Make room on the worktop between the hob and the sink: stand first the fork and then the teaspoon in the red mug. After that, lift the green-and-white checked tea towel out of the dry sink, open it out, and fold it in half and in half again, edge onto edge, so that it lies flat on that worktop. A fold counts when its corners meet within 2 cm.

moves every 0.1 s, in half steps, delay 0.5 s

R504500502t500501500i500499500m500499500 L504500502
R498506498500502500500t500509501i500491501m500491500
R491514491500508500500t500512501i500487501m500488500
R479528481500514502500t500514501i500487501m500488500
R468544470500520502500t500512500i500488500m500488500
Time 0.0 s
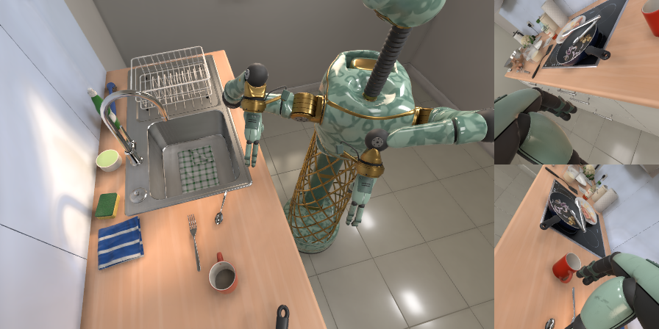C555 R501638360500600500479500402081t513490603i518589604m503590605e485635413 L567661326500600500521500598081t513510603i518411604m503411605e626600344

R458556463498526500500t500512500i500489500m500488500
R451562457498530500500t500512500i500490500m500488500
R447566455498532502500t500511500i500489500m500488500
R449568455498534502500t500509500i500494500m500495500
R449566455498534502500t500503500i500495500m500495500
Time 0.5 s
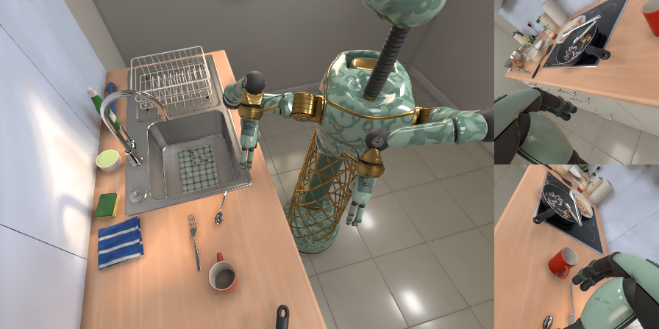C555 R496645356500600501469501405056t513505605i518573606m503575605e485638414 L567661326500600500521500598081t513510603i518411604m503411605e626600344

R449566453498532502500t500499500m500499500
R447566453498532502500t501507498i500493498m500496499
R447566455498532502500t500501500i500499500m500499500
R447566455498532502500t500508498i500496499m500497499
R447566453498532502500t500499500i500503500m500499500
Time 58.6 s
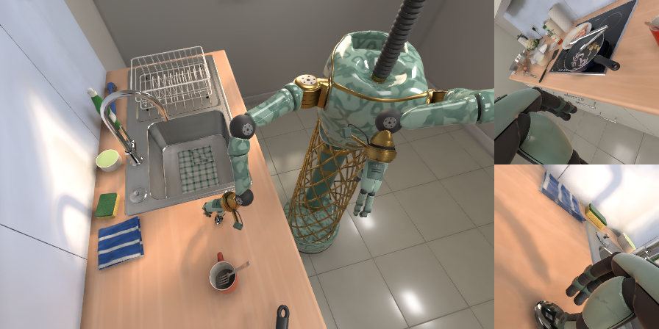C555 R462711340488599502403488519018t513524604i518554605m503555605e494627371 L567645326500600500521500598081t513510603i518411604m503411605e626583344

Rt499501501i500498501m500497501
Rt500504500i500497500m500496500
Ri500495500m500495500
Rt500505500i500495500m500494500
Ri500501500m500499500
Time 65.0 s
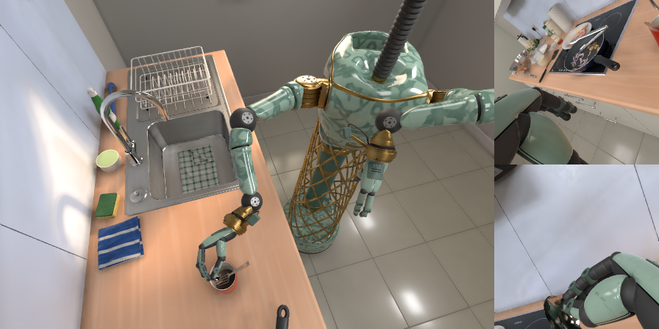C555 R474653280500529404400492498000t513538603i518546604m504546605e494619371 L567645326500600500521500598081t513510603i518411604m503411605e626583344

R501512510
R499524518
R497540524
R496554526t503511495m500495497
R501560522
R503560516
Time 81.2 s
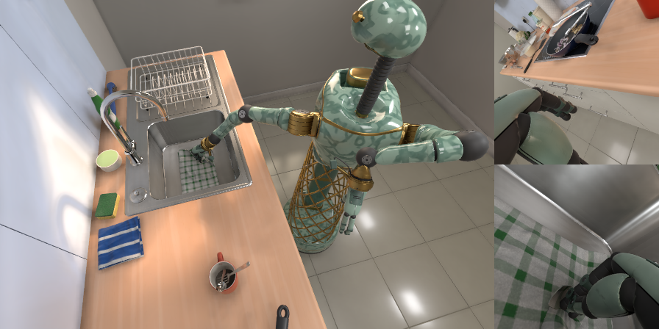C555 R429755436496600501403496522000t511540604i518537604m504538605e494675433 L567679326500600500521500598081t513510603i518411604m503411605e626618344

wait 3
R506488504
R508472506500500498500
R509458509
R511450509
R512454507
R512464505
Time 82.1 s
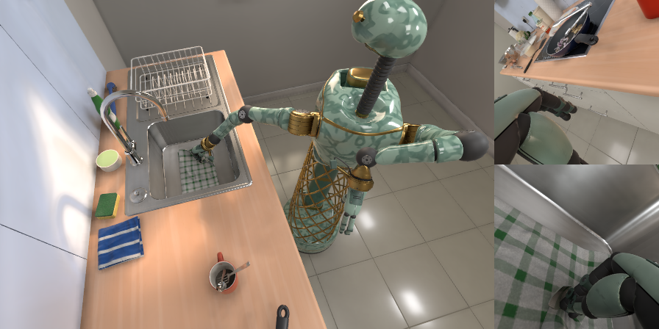C555 R430754436497600501403497522000t511540604i518537604m504538605e494673433 L567679326500600500521500598081t513510603i518411604m503411605e626618344

R508480502500500500500
Rt501497500i500505501m500504500
hold
Rt502499500i500502501m500502500
Rt502509496i499494498m500497498
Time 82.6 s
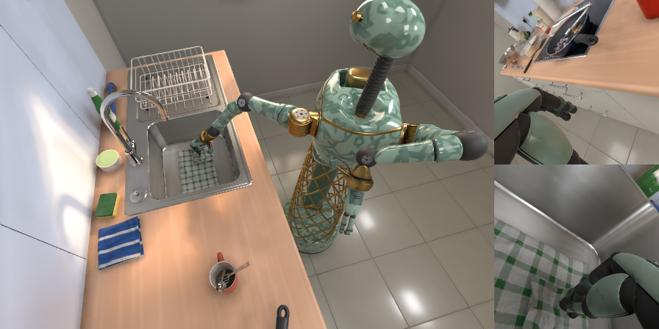C555 R431743438497600501403497523000t511540604i518537604m504538605e495662438 L567679326500600500521500598081t513510603i518411604m503411605e626618344

Rt501505498i500496499m500498499
Rt501499500i501500500m499500500
Rt501498500
Rt500497500i500502501m500501501
Rt500500499i500499500
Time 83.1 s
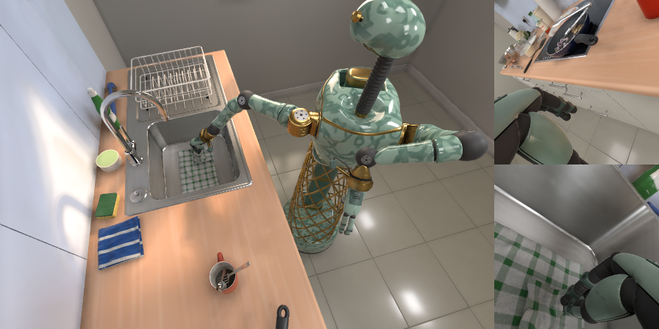C555 R431742438498600501403497522000t511539604i518541605m503541605e495661438 L567679326500600500521500598081t513510603i518411604m503411605e626618344

Rt500501499i500499500m500501500
Rt500500499
Rt500501500m499500500
Rt500501500
R506498500500496500500t500498501i501502501m500502501
R508498500500490500500t500486502i501513503m499512502
R510500499500484500500t500475501i500524502m499523502
R512502499500476498500t500475500i501522500m501524500
R512502499500470498500t501484499i500516498m501514498
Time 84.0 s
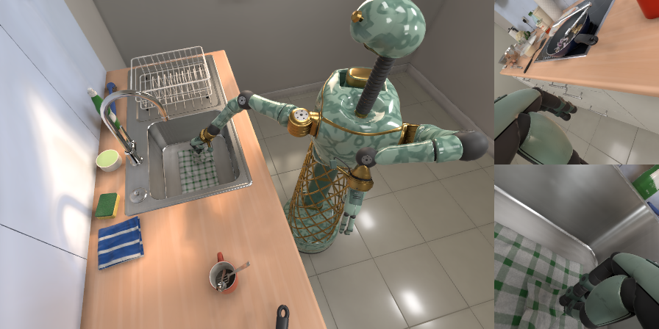C555 R431742438498600501403497522000t511538603i519541605m502542605e495661438 L567679326500600500521500598081t513510603i518411604m503411605e626618344

R514502497500464498500i498508498m502506498
R514502497500462498500t501498500i498503499
R514502499500464498500
R514504497500466498500i499500500
R512508497500470498500t501501501i499499500m500499500
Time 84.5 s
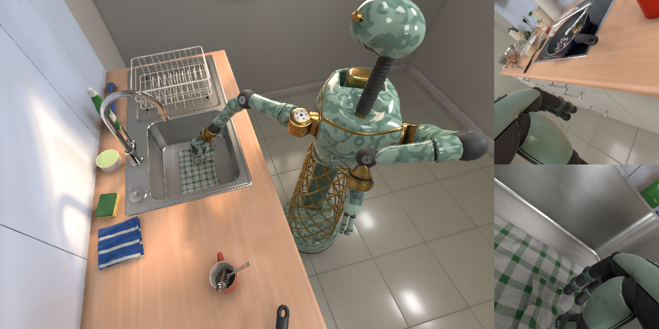C555 R432742438498600501400498507036t511515604i521563607m502565607e494660437 L567679326500600500521500598081t513510603i518411604m503411605e626618344

R510514499500476500500
R510522501500480500500
R508528500500486500500
R506532498
R506524498
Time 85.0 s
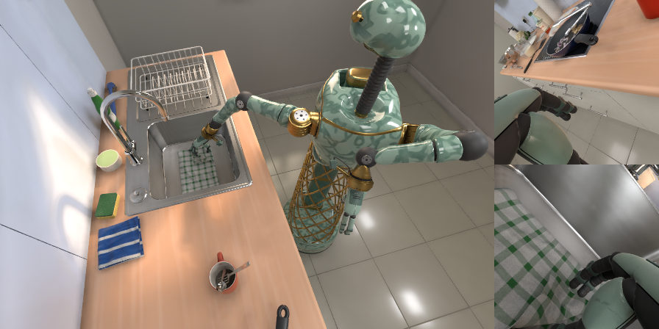C555 R435744437500600501404500473044t512511604i518568606m503568605e493662435 L567679326500600500521500598081t513510603i518411604m503411605e626618344

hold
R506500500
hold
hold
hold
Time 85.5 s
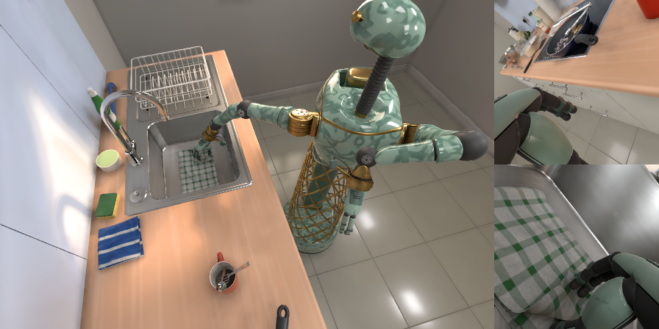C555 R435752437500600501408500460043t512512605i518567606m503567605e494673434 L567679326500600500521500598081t513510603i518411604m503411605e626618344

R506500498
R506504498
R506504500
R506506500
R506506500
R506506500
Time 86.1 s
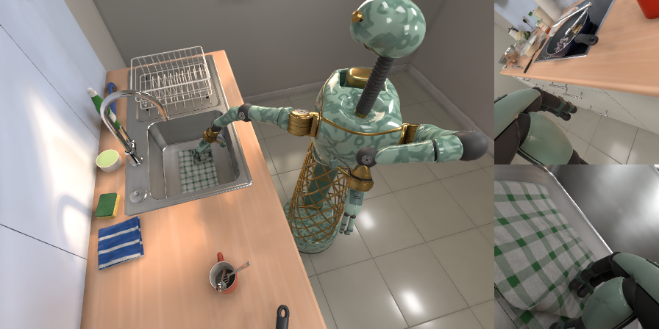C555 R435753437500600501408500461043t512512605i518567606m503567605e494674433 L567679326500600500521500598081t513510603i518411604m503411605e626618344

R506496500
Rt500499500
hold
hold
R506498498
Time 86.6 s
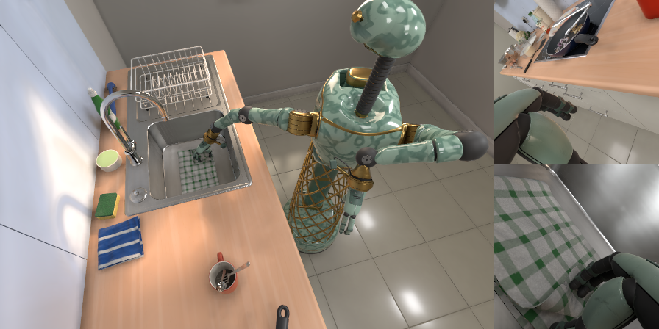C555 R435755437500600501408500461042t513512605i518567606m503567605e495677433 L567679326500600500521500598081t513510603i518411604m503411605e626618344

R506498498
Rt500502500i500498500m500498500
R506498500498500500500t500505500i500495500m500495500
R506496500i500495500m500495500
Rt500505500i500494500m500495500
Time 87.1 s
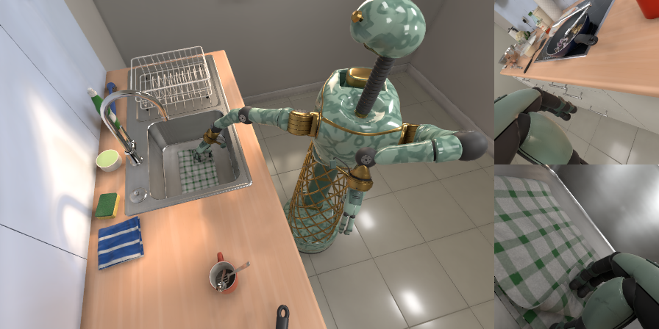C555 R435754437500600501408500461043t512511605i518567606m503567605e495676433 L567679326500600500521500598081t513510603i518411604m503411605e626618344

Rt500505500i500494500m500495500
Rt500505500i500494500m500495500
Rt500505500i500493500m500495500
Rt500505500i500493500m500495500
Rt500505500i500493500m500495500
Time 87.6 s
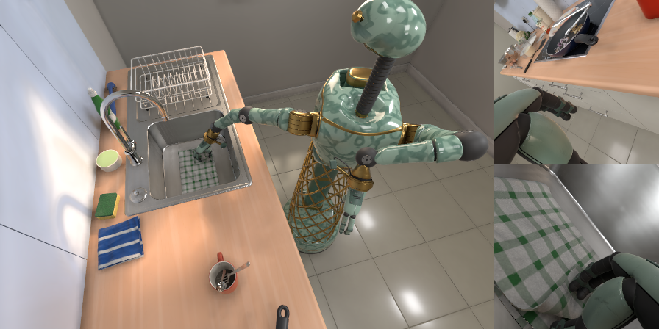C555 R436754437500600500408500461035t513515605i518563606m503562605e495676433 L567679326500600500521500598081t513510603i518411604m503411605e626618344

Rt500505500i500493500m500495500
Rt500506500i500493500m500494500
Rt500506500i500492500m500494500
Rt500506500i500491499m500494500
R506496500t500506500i500492498m500494500
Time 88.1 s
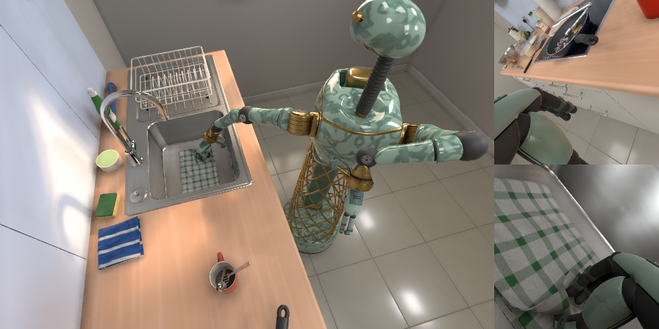C555 R436754437500600500408500461020t513522605i518553606m503555605e495676433 L567679326500600500521500598081t513510603i518411604m503411605e626618344

Rt500506500i500494498m500494500
Rt500508499m500494499
Rt500507498m500497499
Rt501521493i498488495m501493497
Rt503532485i496481490m501489494
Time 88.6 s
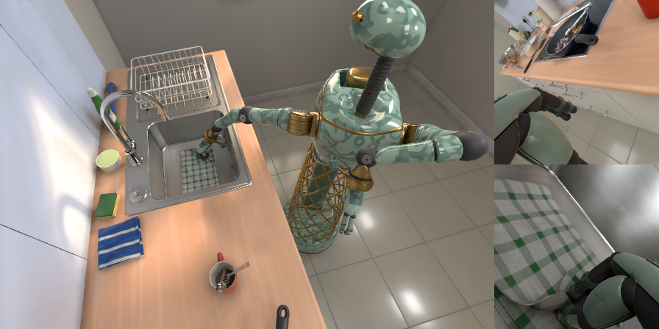C555 R436754437500600500408500461003t513529605i518544606m503546606e495676433 L567679326500600500521500598081t513510603i518411604m503411605e626618344

Rt505538480i497476486m501487492
hold
Rm498488493
Ri496477487
hold
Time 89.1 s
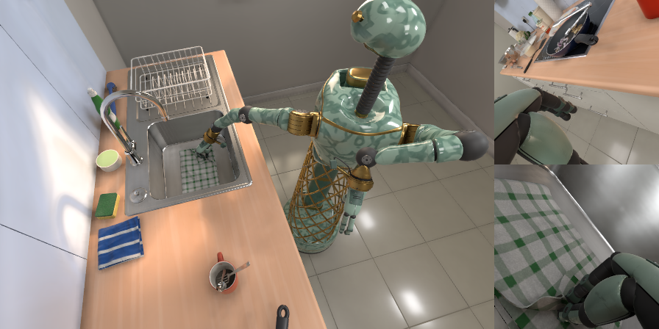C555 R436754437500600500408500461000t512530606i516541605m505542606e495676433 L567679326500600500521500598081t513510603i518411604m503411605e626618344

R504496498 L502498502
R504486498e500494496 L502488502e494490500
R506474500e500480496 L504476502e494474500
R508462500e500466498 L504464502e494462500
R506450498e498452502 L504454502e496458502
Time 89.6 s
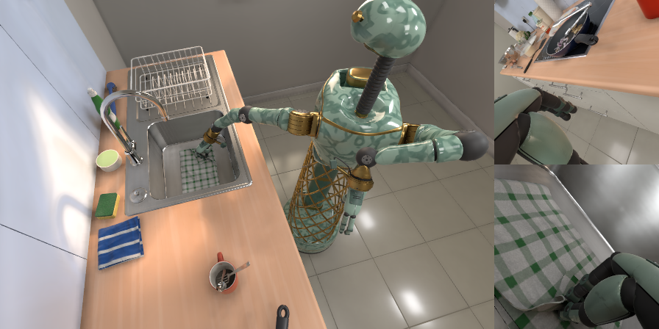C555 R436754437500600500408500461000t512531606i518540605m503542606e495676433 L567679326500600500521500598081t513510603i518411604m503411605e626618344

R506442498e496442504 L504448500e496456504
R508446500e496448502 L504450500e496458502
R508454500e500458498 L502456502e494460500
R506454498e500460498 L502458502e492458502
R504454498e500462498 L502460502e492458502
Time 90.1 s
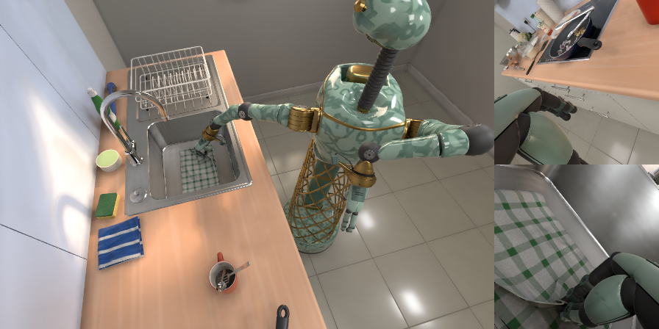C555 R435746437500600500408500461000t511530606i518539604m503542606e495668433 L567671327500600500521500598081t513510603i518411604m503411605e626610344

R506456500e500462498 L504458502e494458502
R506458500e500464498 L504460502e494460500
R508458500e500464498 L504462502e492462500
R508454498e498460498 L504460502e492460500
R506454498e500462498 L504458502e492458500
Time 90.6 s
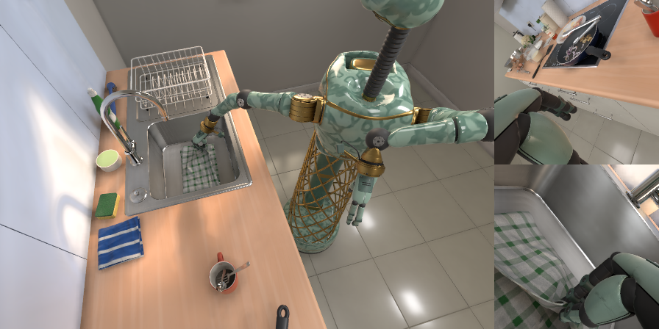C555 R435733437500600500408500461000t510530606i518538604m503542606e494654434 L567658326500600500521500598081t513510603i518411604m503411605e626598344

R506462500e502474494 L504466500e490460499
R506474500e502488492 L504478500e488470499
hold
L502498502
hold
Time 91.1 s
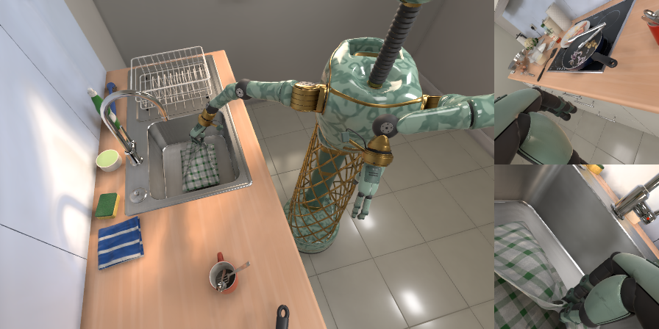C555 R435722437500600500408500461000t510530606i518538604m503542606e495643434 L567647326500600500521500598081t513510603i518411604m503411605e627586344

hold
hold
hold
R508496498
Re492500492
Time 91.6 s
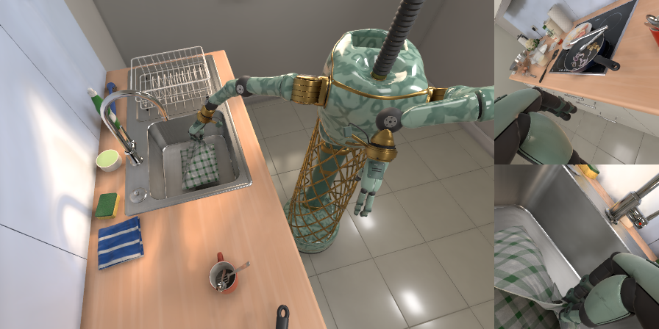C555 R435719437500600500408500461000t510530606i518538604m503542606e495641433 L567644326500600500521500598081t513510603i518411604m503411605e626582344

hold
Re491500485
L504500502
Re493502488
hold
Re493504490
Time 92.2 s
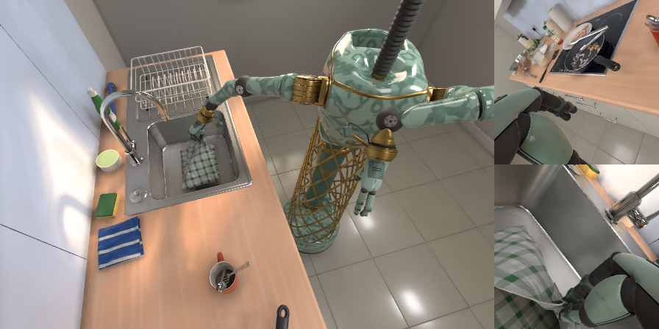C555 R435719437500600500408500461000t510530606i518538604m503542606e494640432 L567644326500600500521500598081t513510603i518411604m503411605e626582344

hold
Re495504488
hold
R506494498e495502490 Lt500496501i500504501m500504500
R508488496498500500500e493488486 L502502498502500504500t500488501i500512501m500512500
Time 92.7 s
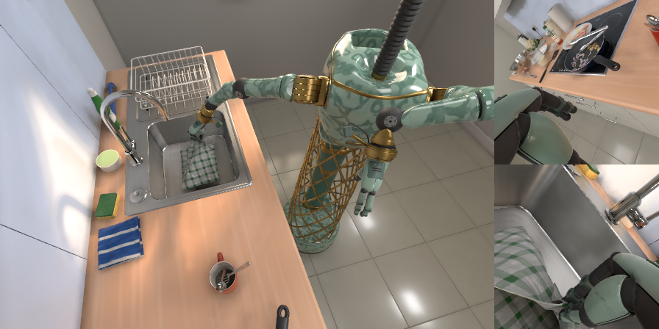C555 R435719437500600500408500461000t510530606i518538604m503542606e493640429 L567644326500600500521500598081t513510603i518411604m503411605e626582344

R509478487498500502500 L500506494504502508500i500513501m500512500
R513468477498500504500 L499510490505504512500t500491500i500508500m500507500
R516456467496500504500 L495514486505504516500t500492500i500504500
R519444457494502504500 L493518482507506522500t500498500m500503500
R521434451494502506500 L491522477510508527500t500490500i500505500m500504500
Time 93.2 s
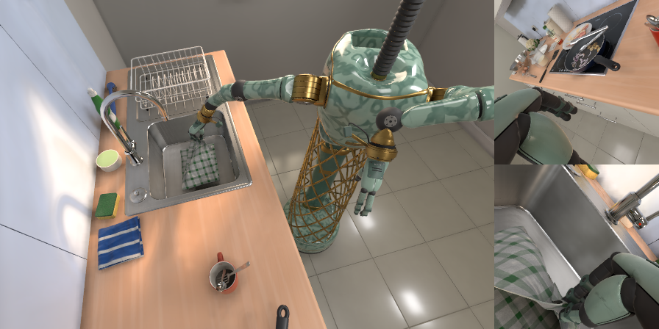C555 R435718436500600499408500461000t510530606i518538604m503542606e491639426 L567644326499600500521500598077t513505604i518417606m504416605e627582344

R521424445492500508500 L488524473512508529500t501480498i500513499m500508499
R522418439492500508500 L488526469512508533500t500497500i500501500m500501500
R520414441492502506500 L486528471514508535500t500508500i500495500m500499500
R515410445492502506500 L486528471514508535500
R513406449492500506500 L484528471512508535500
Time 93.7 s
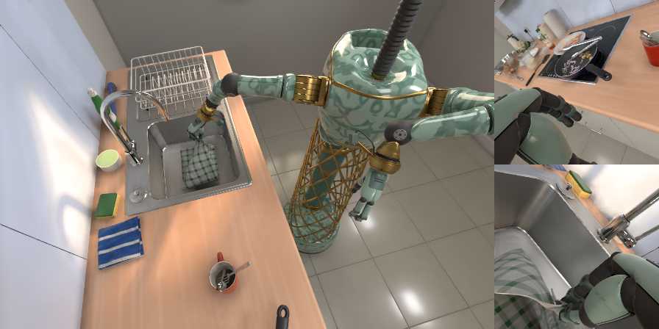C555 R438705426495600496408494462000t510530606i518538604m503542606e484622413 L563649321481598508527497596055t513494605i518427606m504425605e633588338

R511404453492500506500 L484530471512508535500
R509404454492500504500e539436456 L486530471514510533500
R507404456494500504500 L486530471514508533500
R506414464494500504500 L487526475510506531500e493546490
R506428470496500504500 L489522479509506525500e487542491
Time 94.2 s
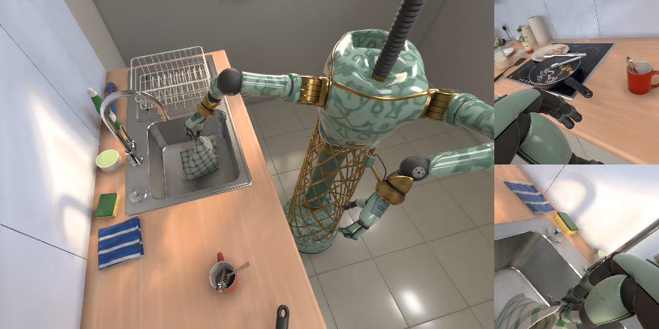C555 R442680410488599489408485463000t510530606i518538604m503542606e488604393 L558656313453585523536495593055t513494605i518427606m504426605e641602331

R504432472496500504500e521484485 L487518481509506523500e492564494
R504420468496500504500e546470473 L485518481509506525500
R506406460496502504500e556466471 L487522481508506527500
R509400458494500506500e556470473 L493522482507506524500
R511400457494498506500 L497518486507504518500
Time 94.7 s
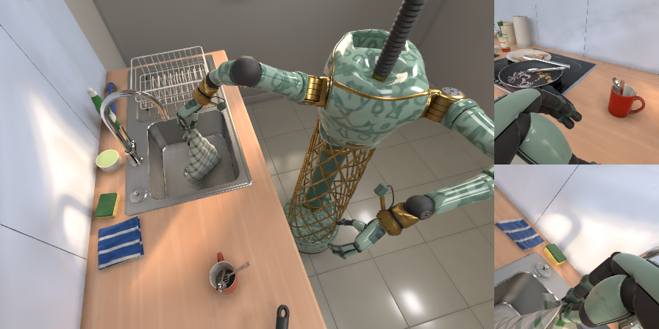C555 R443656398484597484409479464000t510530606i518538604m503542606e500589383 L553663305434565537544495589056t513495605i518426606m504426605e642616328

R513402457492496502500 L496512492505504514500
R517404457492494500500 L496508496501502510500
R523406455490492497500e537488490
R529410452488490495500e530490494 L502500504500500502500
R537414448486484493500e526488502
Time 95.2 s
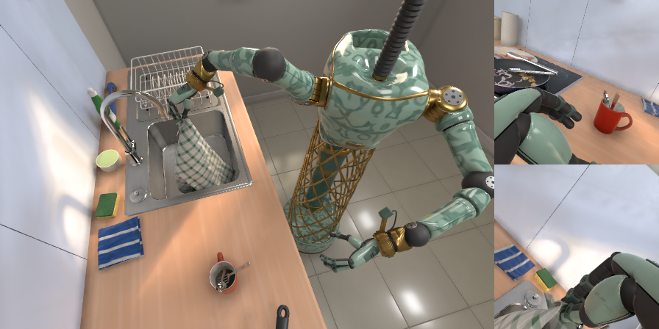C555 R444630387480596480410474465000t510530606i518538604m503542606e514580376 L549668299424546545550497587056t513495605i518426606m504426605e640642330

R545416447487480491500e521488509
R551422447485478487500e517488513
R555428447483474485500e511488517
R559434447483472485500e507488518
R561440450483472483500e505492516 L502498504
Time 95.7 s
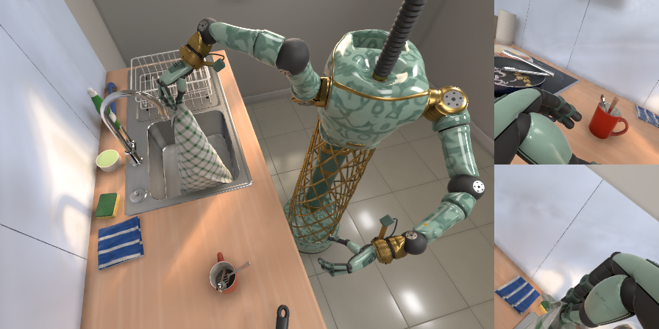C555 R451605373487594470412474459000t510530606i518538604m503542606e524575376 L548669298422542546551499586056t513495605i518426606m504426605e638646332

R565444450483472483500e501494514
R567446450483470483500e501494512
R571448448483470481500e499496510
R573452450481472481500e502498504
R575456450481472483500
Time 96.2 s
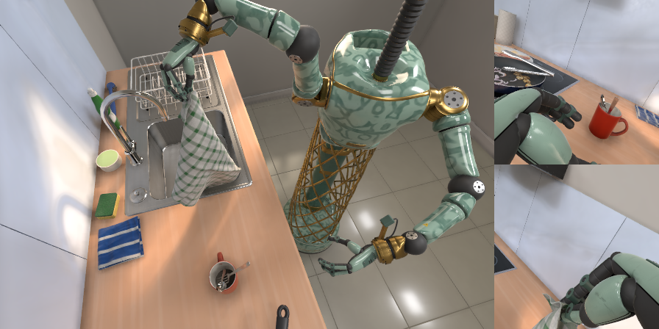C555 R466585357509589456421479442000t509530606i518537604m503542606e528572381 L548669298422542546551499586056t513495605i518426606m504426605e638646332

R577460453483472483500
R573468458485474483500
R568472464487476485500
R558478469489480487500
R546482475491484491500
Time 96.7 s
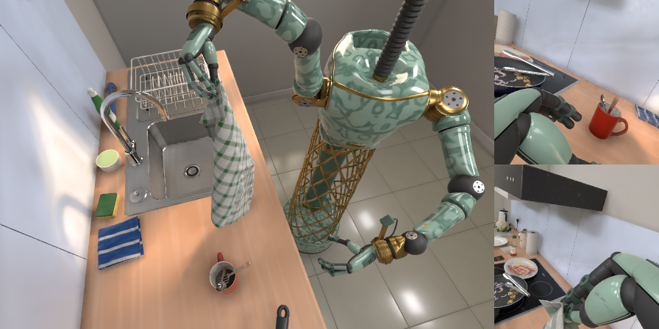C555 R486571342536578449436481426000t509531605i518537604m503542606e530570384 L548669298422542546551499586056t513495605i518426606m504426605e637646332

R533486482492490494500
R525490489494492496500
Ri497482489
R506500502
hold
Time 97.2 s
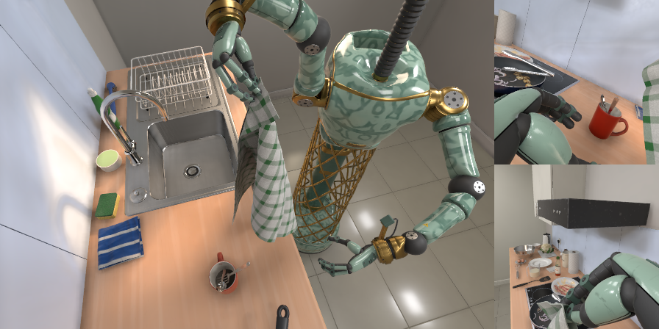C555 R504563332556567451450480416000t508531605i518537604m503543606e534570384 L548669298422542546551499586056t513495605i518426606m504426605e637646332

hold
hold
hold
L504498504
R502502504 L506498506
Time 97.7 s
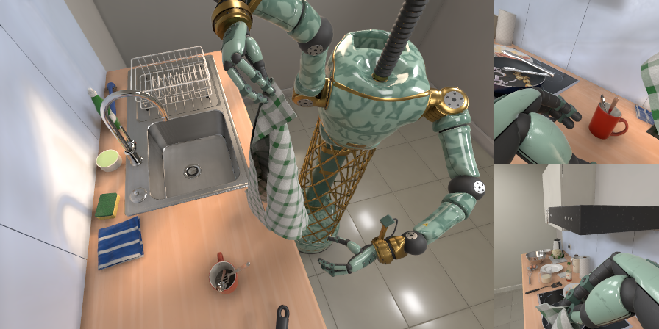C555 R507562330559564452453479414000t507531605i517536603m503543606e534570383 L548669298422542546551499586056t513495605i518426606m504426605e637646332

L506498506
hold
L504498504
hold
hold
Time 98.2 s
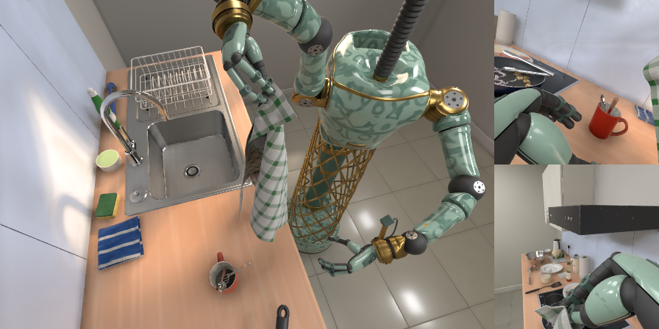C555 R506562330559564452453479414000t507531605i517536603m503543606e534570383 L548669298422542546551499586056t513495605i518426606m504426605e638646332

hold
hold
hold
hold
hold
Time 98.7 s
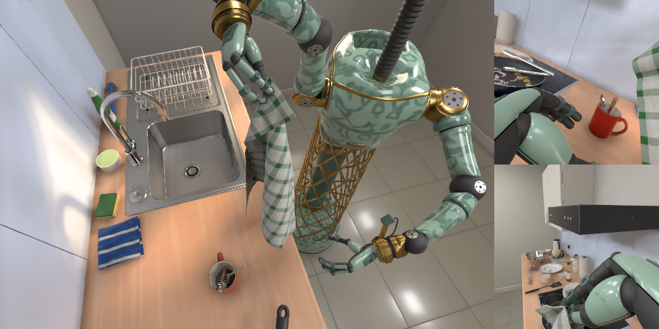C555 R506562330559564452453479414000t507531605i517536603m503543606e534570383 L548669298422542546551499586056t513495605i518426606m504426605e638646332

hold
hold
hold
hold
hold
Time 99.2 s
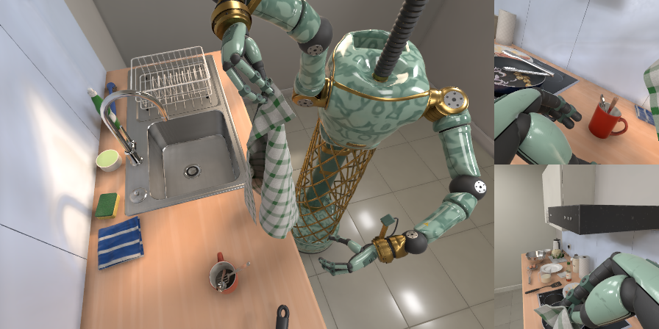C555 R506562330559564452453479414000t507531605i517536603m503543606e534570383 L548669298422542546551499586056t513495605i518426606m504426605e638646332

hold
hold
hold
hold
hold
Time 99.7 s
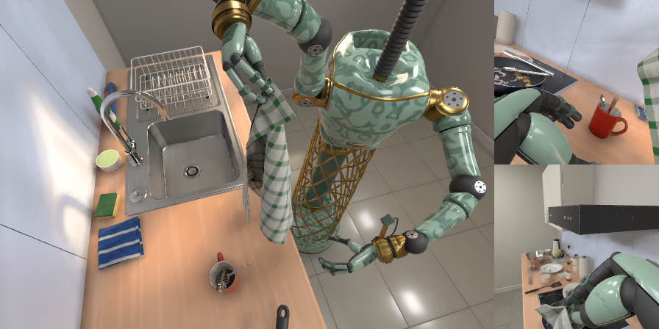C555 R506562330559564452453479414000t507531605i517536603m503543606e534570383 L548669298422542546551499586056t513495605i518426606m504426605e638646332

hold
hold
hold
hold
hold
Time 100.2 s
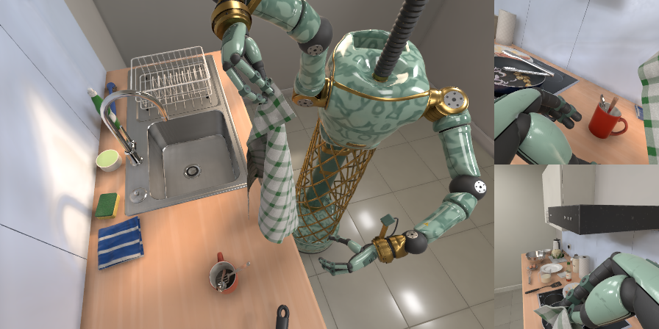C555 R506562330559564452453479414000t507531605i517536603m503543606e534570383 L548669298422542546551499586056t513495605i518426606m504426605e638646332

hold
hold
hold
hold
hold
